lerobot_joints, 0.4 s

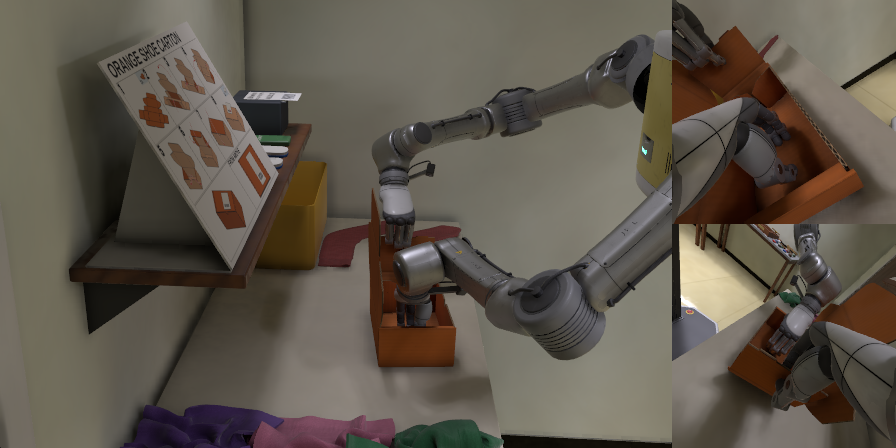R joints 31 60 -40 106 98 -65 -57, 536 -267 133, 0 5 -100, -4 100 5, 0, tips 17 32 122, 21 46 120, 7 48 68, -11 47 60. L joints 43 19 -69 90 59 -52 -21, 515 -98 18, -1 0 -100, 0 100 0, 38, tips 14 -22 133, 25 -77 134, 7 -76 134, -11 -79 132. Torso joints 850. Base. Camera 673 1338 803, 0 -94 -35, -100 -1 1
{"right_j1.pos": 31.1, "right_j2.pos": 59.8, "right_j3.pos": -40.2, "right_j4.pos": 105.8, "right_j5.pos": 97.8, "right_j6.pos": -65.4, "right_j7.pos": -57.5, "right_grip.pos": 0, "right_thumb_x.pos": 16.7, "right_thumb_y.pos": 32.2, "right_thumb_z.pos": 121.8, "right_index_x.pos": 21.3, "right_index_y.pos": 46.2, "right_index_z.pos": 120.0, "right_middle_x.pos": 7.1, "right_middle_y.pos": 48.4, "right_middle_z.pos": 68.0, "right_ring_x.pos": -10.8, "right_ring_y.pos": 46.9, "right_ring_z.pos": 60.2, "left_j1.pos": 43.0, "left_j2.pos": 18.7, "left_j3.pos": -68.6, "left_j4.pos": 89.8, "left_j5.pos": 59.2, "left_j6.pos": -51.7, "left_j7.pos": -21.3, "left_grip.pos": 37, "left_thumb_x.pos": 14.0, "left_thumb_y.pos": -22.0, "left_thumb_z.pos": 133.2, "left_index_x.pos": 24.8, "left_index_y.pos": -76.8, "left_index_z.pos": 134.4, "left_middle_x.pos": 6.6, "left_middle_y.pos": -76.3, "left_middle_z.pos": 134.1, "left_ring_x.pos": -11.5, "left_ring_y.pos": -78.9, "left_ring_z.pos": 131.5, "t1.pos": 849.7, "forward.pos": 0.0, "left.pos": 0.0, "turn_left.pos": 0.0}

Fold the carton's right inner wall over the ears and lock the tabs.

{"right_j1.pos": 32.2, "right_j2.pos": 58.8, "right_j3.pos": -41.4, "right_j4.pos": 107.9, "right_j5.pos": 94.8, "right_j6.pos": -65.0, "right_j7.pos": -53.6, "right_grip.pos": 0, "right_thumb_x.pos": 17.4, "right_thumb_y.pos": 46.5, "right_thumb_z.pos": 116.5, "right_index_x.pos": 24.4, "right_index_y.pos": 33.2, "right_index_z.pos": 109.0, "right_middle_x.pos": 7.0, "right_middle_y.pos": 47.9, "right_middle_z.pos": 68.3, "right_ring_x.pos": -10.8, "right_ring_y.pos": 46.3, "right_ring_z.pos": 60.6, "left_j1.pos": 42.3, "left_j2.pos": 18.2, "left_j3.pos": -69.2, "left_j4.pos": 87.9, "left_j5.pos": 59.3, "left_j6.pos": -50.4, "left_j7.pos": -22.9, "left_grip.pos": 23, "left_thumb_x.pos": 15.0, "left_thumb_y.pos": -32.0, "left_thumb_z.pos": 132.2, "left_index_x.pos": 24.0, "left_index_y.pos": -72.9, "left_index_z.pos": 134.4, "left_middle_x.pos": 6.6, "left_middle_y.pos": -76.4, "left_middle_z.pos": 134.1, "left_ring_x.pos": -11.5, "left_ring_y.pos": -79.0, "left_ring_z.pos": 131.5, "t1.pos": 848.6, "forward.pos": 0.0, "left.pos": 0.0, "turn_left.pos": 0.0}
